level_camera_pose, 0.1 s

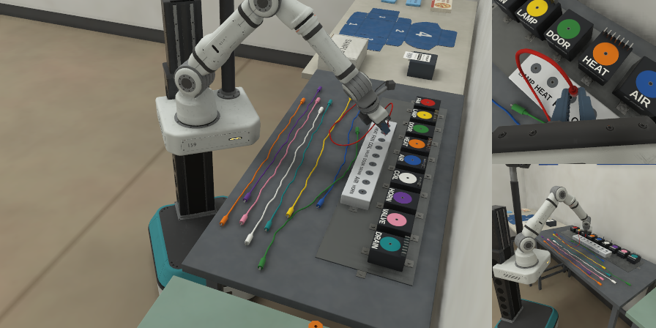R 458 901 1435, 55 81 21, 36 0 -93, 12. Base. Camera 994, 0 59 81, 100 0 0
R615725609555581521536500407012 B500500500

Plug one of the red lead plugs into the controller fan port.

R614727609555581521536500407000
